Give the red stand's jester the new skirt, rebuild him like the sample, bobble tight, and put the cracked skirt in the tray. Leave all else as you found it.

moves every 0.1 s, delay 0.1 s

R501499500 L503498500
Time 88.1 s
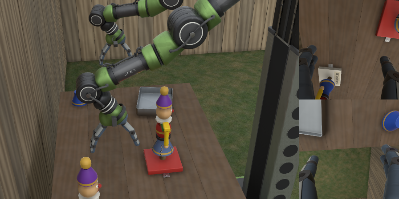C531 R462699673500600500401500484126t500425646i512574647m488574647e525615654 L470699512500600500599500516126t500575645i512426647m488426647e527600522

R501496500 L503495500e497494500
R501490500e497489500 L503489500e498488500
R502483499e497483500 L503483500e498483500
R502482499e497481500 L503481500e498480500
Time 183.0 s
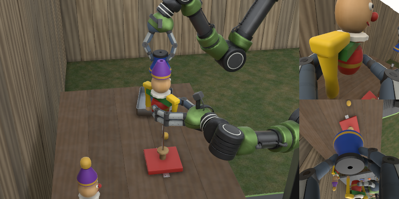C531 R509645566499595467600498492038t500472645i512526646m488527646e578659600 L508652496413500550550500587048t500533645i512468646m488468646e621670495

Lt500482495i500514497m500514497
Lt500481495i500515497m500515497
Lt500480495i500516497m500516497
hold
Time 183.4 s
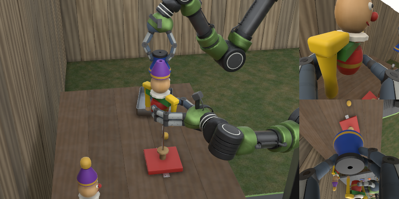C531 R509645566500595467600498492038t500472645i512526646m488527646e578659600 L508652496413501550550500587047t500532645i512468646m488468646e621670495

Lt500481495
hold
hold
R502500495
R504501487
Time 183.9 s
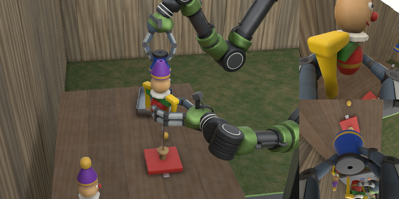C531 R509645566500595467600498492038t500472645i512526646m488527646e578659600 L508652496413501550550500587047t500532645i512468646m488468647e621670495

R506503473
R507505462
R508506453
R508507452
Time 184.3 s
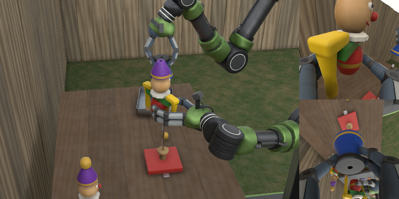C531 R510646557500595467600497492038t500472645i512526646m488527646e579659596 L508652496413501550550500587047t500532645i512468646m488468647e621670495

R507505461
R505503473
R503501487
hold
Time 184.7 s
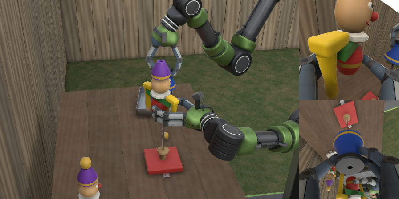C531 R512648543500595468600498492038t500472645i512526646m488527646e580658590 L508652496413501550550500587047t500532645i512468646m488468647e621670495

hold
hold
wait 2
R501503500502499500500
R502508500504499500500
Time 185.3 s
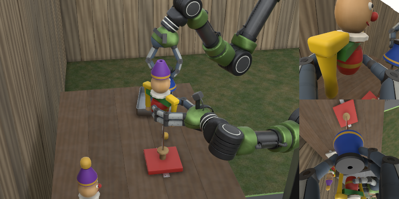C531 R512649543500595467600498492038t500472645i512526646m488527646e581658590 L508652496413501550550500587047t500532645i512468646m488468647e621670495

R502512500
R502516500
R501520501
R501526501
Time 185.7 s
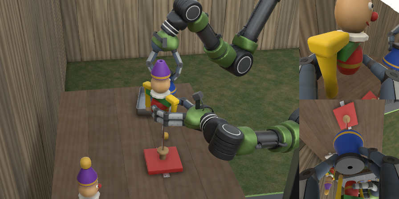C531 R512652543500596471600498492038t500472645i512526646m488527646e582659590 L508652496413501550550500587047t500532645i512468646m488468647e621670495

R501530501
R501532501
R501534501
R501535501498501500500
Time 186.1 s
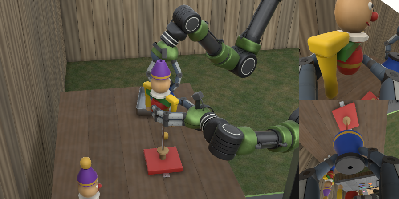C531 R512662543500596471600498492038t500472645i512526646m488527646e587662593 L508652496413501550550500587047t500532645i512468646m488468647e621670495

R501539502496501501500 Lt500482496i500515497m500515497
R502544502494500501500
R502549502493500501500
R501553501494500500500
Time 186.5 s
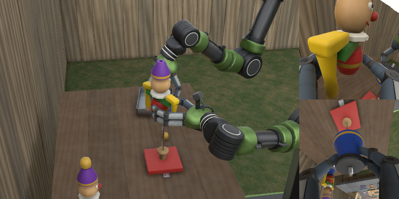C531 R512676543499595468600498492038t500472645i512526646m488527646e594666598 L508652496413501550550500587047t500532645i512468646m488468647e621670495

R501557501
R501560501
R501561501499500501500
R501559501
